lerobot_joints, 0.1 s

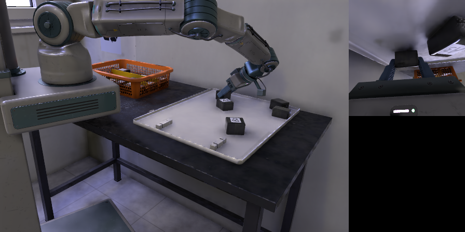R joints 46 82 54 62 -17 72 -110, 645 -91 37, -11 69 -72, -99 -15 0, 52. Torso joints 521. Base. Camera -158 -853 379, 54 75 -38, 82 -58 3
{"j1.pos": 45.9, "j2.pos": 82.4, "j3.pos": 54.2, "j4.pos": 61.8, "j5.pos": -17.0, "j6.pos": 72.3, "j7.pos": -110.4, "grip.pos": 48, "t1.pos": 520.9, "forward.pos": 0.0, "left.pos": 0.0, "turn_left.pos": 0.0}

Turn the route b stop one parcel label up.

{"j1.pos": 45.8, "j2.pos": 83.4, "j3.pos": 54.2, "j4.pos": 61.0, "j5.pos": -16.9, "j6.pos": 72.6, "j7.pos": -111.1, "grip.pos": 43, "t1.pos": 521.0, "forward.pos": 0.0, "left.pos": 0.0, "turn_left.pos": 0.0}
